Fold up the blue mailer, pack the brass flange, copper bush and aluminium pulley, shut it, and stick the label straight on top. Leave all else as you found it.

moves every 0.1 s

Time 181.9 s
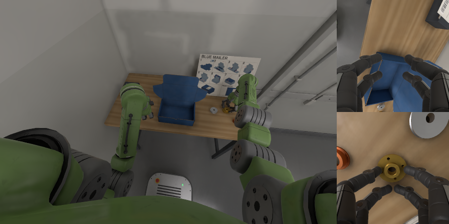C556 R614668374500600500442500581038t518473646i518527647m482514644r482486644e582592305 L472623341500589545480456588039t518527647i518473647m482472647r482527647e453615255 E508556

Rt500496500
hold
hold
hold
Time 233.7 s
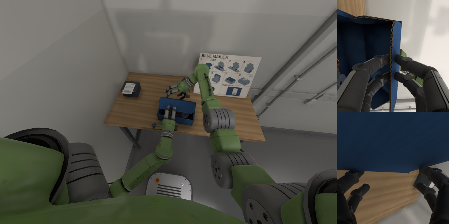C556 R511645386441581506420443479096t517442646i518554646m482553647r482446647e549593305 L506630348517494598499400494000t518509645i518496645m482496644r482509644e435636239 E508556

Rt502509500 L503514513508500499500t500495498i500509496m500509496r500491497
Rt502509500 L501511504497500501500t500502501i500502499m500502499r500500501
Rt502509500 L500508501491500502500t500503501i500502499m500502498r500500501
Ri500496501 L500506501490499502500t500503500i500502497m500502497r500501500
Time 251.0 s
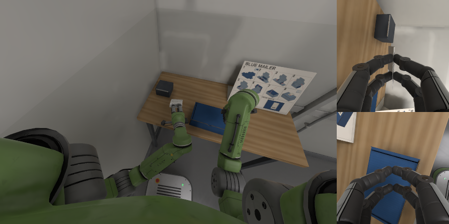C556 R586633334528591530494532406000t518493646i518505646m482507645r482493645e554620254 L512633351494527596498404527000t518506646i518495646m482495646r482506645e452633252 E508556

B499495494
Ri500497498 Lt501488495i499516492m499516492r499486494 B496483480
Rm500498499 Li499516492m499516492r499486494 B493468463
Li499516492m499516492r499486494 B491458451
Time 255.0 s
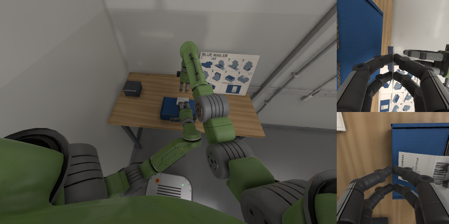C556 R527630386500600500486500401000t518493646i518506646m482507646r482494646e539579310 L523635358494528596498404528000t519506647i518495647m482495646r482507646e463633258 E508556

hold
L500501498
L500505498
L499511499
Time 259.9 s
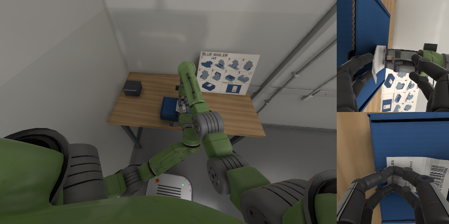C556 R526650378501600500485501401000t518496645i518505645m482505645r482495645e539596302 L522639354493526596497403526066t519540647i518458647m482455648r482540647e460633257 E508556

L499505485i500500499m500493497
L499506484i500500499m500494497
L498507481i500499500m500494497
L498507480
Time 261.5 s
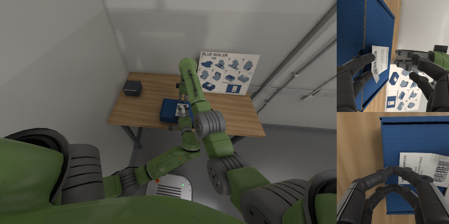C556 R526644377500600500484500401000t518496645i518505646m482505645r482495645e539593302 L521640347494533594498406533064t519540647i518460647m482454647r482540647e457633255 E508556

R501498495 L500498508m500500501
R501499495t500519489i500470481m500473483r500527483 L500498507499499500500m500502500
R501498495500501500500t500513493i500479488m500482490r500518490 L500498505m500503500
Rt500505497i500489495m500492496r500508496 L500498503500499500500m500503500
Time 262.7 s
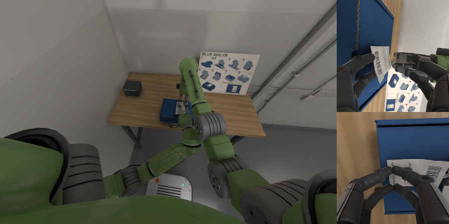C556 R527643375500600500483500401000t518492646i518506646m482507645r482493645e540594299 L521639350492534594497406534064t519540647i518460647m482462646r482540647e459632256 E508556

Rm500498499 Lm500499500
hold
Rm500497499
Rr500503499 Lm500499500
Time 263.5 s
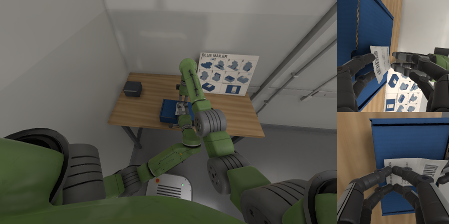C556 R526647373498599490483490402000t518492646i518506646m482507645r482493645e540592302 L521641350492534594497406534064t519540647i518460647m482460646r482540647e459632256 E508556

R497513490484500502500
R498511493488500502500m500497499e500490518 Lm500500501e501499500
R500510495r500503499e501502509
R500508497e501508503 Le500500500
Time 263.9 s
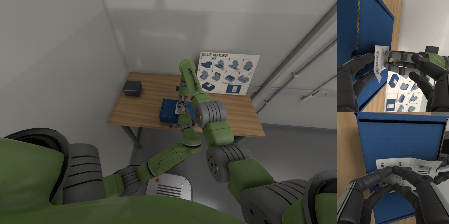C556 R525650370496597476484476404000t518493645i518506646m482507645r482493645e539587308 L521640350492535594497406534064t519540647i518460647m482459647r482540647e459632255 E508556

R500509497t500505498i500491496m500491497r500509497e500508501
R500510497t500513493i500479487m500479489r500521489e500507501 Le501500501
Rt500521488i500467477m500468479r500531480e501505500 Lm500501499
L500500499
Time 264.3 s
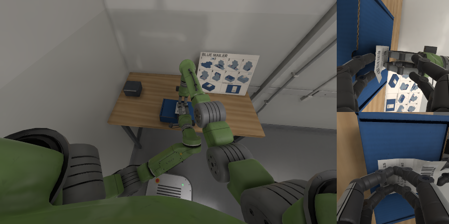C556 R525651371496597477484477404000t518496643i518505646m482506645r482496644e539588309 L521640350492534594497406534064t519540647i518460647m482460647r482540647e459632256 E508556

Rt500520489 L500500497m500501499
Ri500467478 L499499494
Rt500520489 L499499492
Ri500466478 L499499490
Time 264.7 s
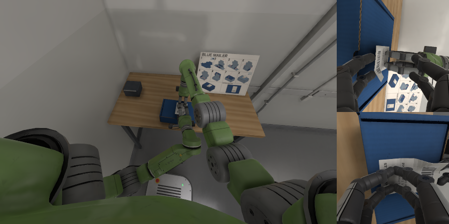C556 R525651371496597477484477404000t518497643i518506646m482506645r482496644e539588309 L521640349492534594497406534064t519540647i518460647m482459647r482540647e458632255 E508556

L499499488
L498498486
Rt500520489 L498499487
L498499490
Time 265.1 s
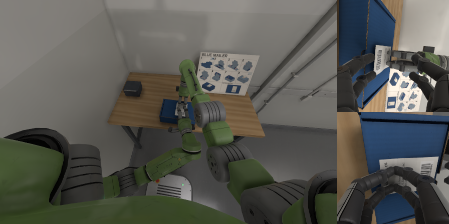C556 R526651371497597477484477404000t518497644i518506646m482506645r482496644e539588310 L520640343493534594497406534064t519540647i518460647m482460646r482540647e456632255 E508556

hold
R500508496499500501500i500465477
L500500500
hold
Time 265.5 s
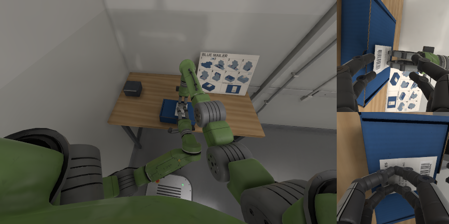C556 R525651371496597477484476404000t518498644i518506646m482506645r482496644e540587310 L520640343492534594497406534064t519540647i518460647m482460646r482540647e455632254 E508556

R499502495500501500500 L494500487501501500500
R498492494502501500500 L484499465504502500500
R497486491506500500500 L476497454505503500500
R496486487511500499500t500521488i500465477 L473496458505503500500
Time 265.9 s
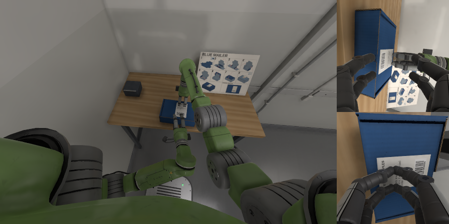C556 R525648369497598482483482403000t518497645i518506646m482506645r482496644e539589305 L513639329496530595498405530064t519540647i518460647m482460646r482540647e444631250 E508556

R497494483513500498500 L467495468504502501500
R498501483514500497500 L459495478
R499507487511500498500 L449494490
R499512493 L439493502
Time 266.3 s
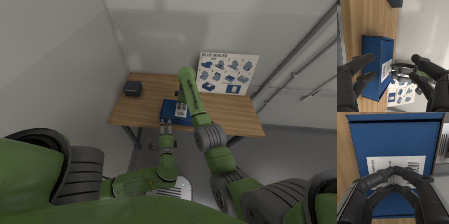C556 R524649364500600500483500402000t518497645i518506647m482506645r482496644e540600291 L494637323497528596499404528064t519540647i518460647m482460646r482540647e424626248 E508556

R500513497 L448493506
R500511499t500515492i500472484m500476486r500521488 L474496502
R501507499t500508496i500482491m500486493r500512494 Le496514496
Rt500501499i500492497m500496498r500502499 L501500500
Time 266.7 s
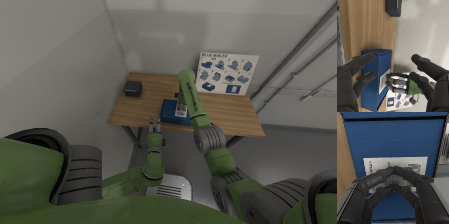C556 R524651364500600500483500402000t518496645i518506646m482506646r482495645e540602291 L484635324497528596499404528064t519540647i518460647m482460646r482540647e413621241 E508556

R501502499t500499500i500496499m500499499r500499500 Le503516501
R501494499t500504497i500490496m500493496r500506497 L501500501
R500488495t500514492i500478487m500480488r500519489
R499486488t500523487i500466477m500469480r500530480
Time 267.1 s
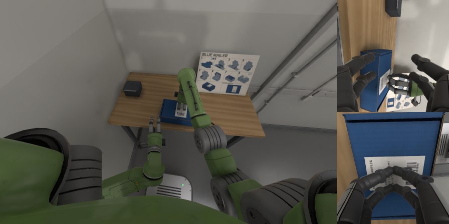C556 R524648362500600499482499402000t518495645i518505646m482506644r482495644e540601289 L484636324497528596499404528064t519540647i518460647m482460646r482540647e413623240 E508556

R498492483
R498501482
R498508487500500500500m500470481r500529481
R500511493
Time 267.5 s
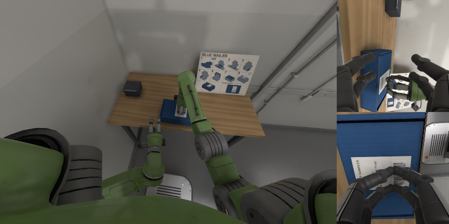C556 R523649357500600500482500402000t518496645i518505646m482505644r482495644e540602284 L484635324497527596499404527064t519540647i518460647m482460646r482540647e413623241 E508556

R500511497t501522487i500466477r500530481
R501510498t501515491i500474484m500478487r500522487
R501506499t500508495i500483491m500487493r500512494
R501506499t500501499i500494498m500497499r500502499
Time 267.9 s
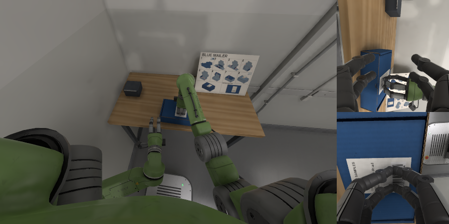C556 R523651357500600500483500402000t518495645i518505645m482506645r482495644e540604284 L484636324497527596499404527064t519540647i518460647m482460646r482540647e414623241 E508556

R501501499t500499500i500497499m500501500r500499500
R501492499t500509496i500485493m500488494r500512494
R500486496t500519489i500473483m500475484r500525485
R499486490t500523487i500468478m500470480r500530481
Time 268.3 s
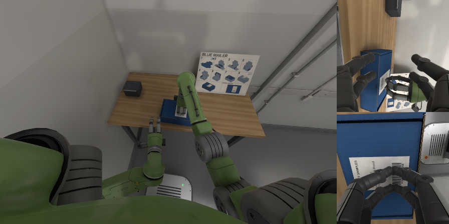C556 R522648355500600500483500402000t518495645i518505646m482505644r482495644e540602282 L484636324497528596499404528064t519540647i518460647m482460646r482540647e413623240 E508556

R498493484i500468478m500470481
R498501483
R499507488t500522488i500467478
R500511494r500529482
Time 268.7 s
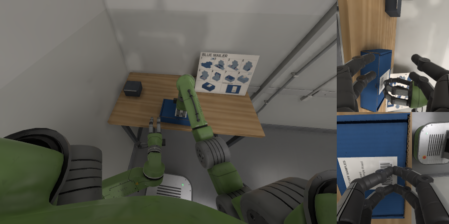C556 R522649351500600500483500402000t518496645i518505646m482505644r482496644e541604278 L484635324497527596499404527064t519540647i518460647m482460646r482540647e413623241 E508556

R500512497m500470481
R500510499t500516491i500474485m500478487r500522488
R500507499t500509495i500484492m500487494r500512494
Rt500501499i500494498m500497499r500502499
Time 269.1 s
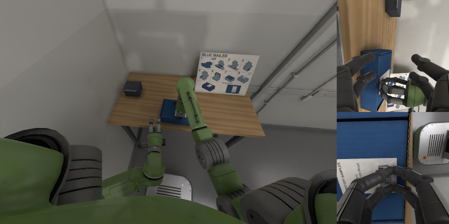C556 R521652351500600500482500402000t518495645i518505646m482506645r482495645e541605278 L484636324497527596499404527064t519540647i518460647m482460646r482540647e413623241 E508556

R501499498t500504497i500491496m500494497r500505497
R501489499t500514493i500479488m500481489r500519490
R501476502t500523487i500467478m500470480r500530481
R502465506t500523487r500530481e498482511
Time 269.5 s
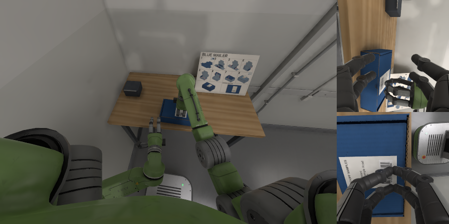C556 R521647350500600500482500402000t518495645i518505646m482506644r482495644e540602278 L484636324497528596499404528064t519540647i518460647m482460646r482540647e413623240 E508556

R503463513i500467478m500470481
R504467523
R504477522e498475522
R503489512t500522487m500469480r500529481
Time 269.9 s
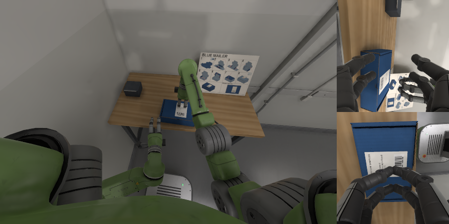C556 R523635359500600499482499402000t518495645i518505646m482505644r482496644e540594286 L484637324497528596499404528064t519540647i518460647m482460646r482540647e413624240 E508556

Rt500519489i500470481m500473484r500525484
Rt500512493i500479488m500482490r500516491
Rt500505497i500489495m500492496r500507497
Rt500499500i500497499m500501500r500499501
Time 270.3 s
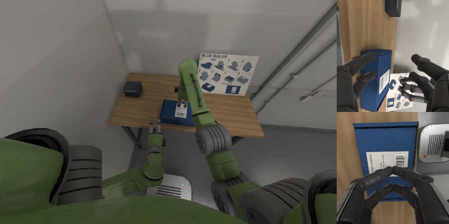C556 R523635359500600500483500402000t518494645i518505646m482506645r482495645e540593287 L484637324497527596499404527064t519540647i518460647m482460646r482540647e413623241 E508556

R504499497501500500500i500498499r500499500
R520494488505500502500t500493500i500506500m500507501r500492501
R537488476509500503500t500481501i500520502m500519502r500480502
R547485469511500503500t500473500i500529501m500526501r500473501
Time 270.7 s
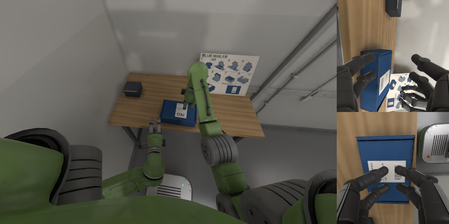C556 R533632353497600509482508402020t518480646i518516647m482518647r482482647e544597278 L484637324497528596499404528064t519540647i518460647m482460646r482540647e413623240 E508556

R549487467511501502500t500479500i500525500m500522500
R549491468509501501500i500514499m500512500r500488500e511508476 Le501513500
R548494470507500499500t500498500i500505499
R548496471508500498500i500501500m500501500r500499500
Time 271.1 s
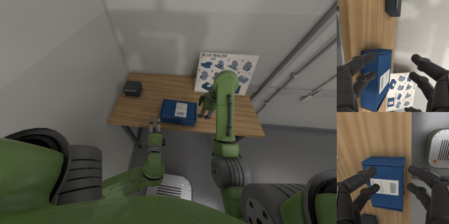C556 R553627341497597523482522404054t518465646i518535647m482534647r482466647e551603262 L484636324497527596499404527064t519540647i518460647m482460646r482540647e413625241 E508556

R545496472507501498500i500499500
R528498481504501499500m500499500e505517487 Le500499500
R511500492501500499500t500501501
R502500499
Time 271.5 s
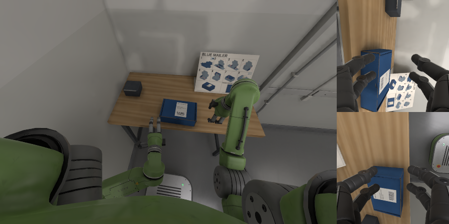C556 R562625335498596529481528406052t518466646i518534647m482534647r482466646e553609255 L484635324497527596499404527064t519540647i518460647m482460646r482540647e413624241 E508556

Rt500501500i500499500m500499500r500501500
Rt500501500
hold
hold
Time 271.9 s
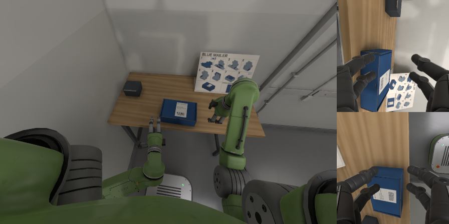C556 R562625335498596528481527406050t518467647i518534647m482533647r482467646e553609254 L484635324497528596499404528064t519540647i518460647m482460646r482540647e413624240 E508556

hold
R500500499
hold
hold
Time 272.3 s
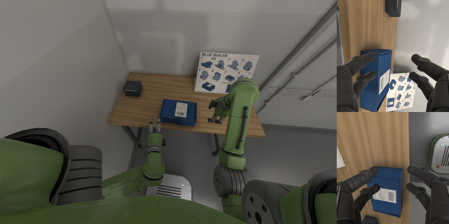C556 R562625335498596528481527406050t518467647i518533647m482533647r482467646e553609254 L484635324497528596499404528064t519540647i518460647m482460646r482540647e413624241 E508556

hold
hold
hold
hold
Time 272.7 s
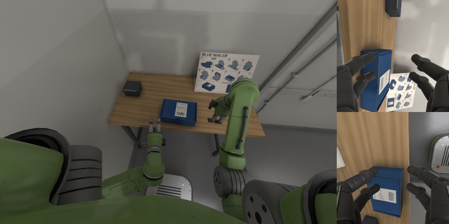C556 R562625335498596528481527406050t518467647i518533647m482533647r482467646e553609254 L484635324497528596499404528064t519540647i518460647m482460646r482540647e413624241 E508556

done
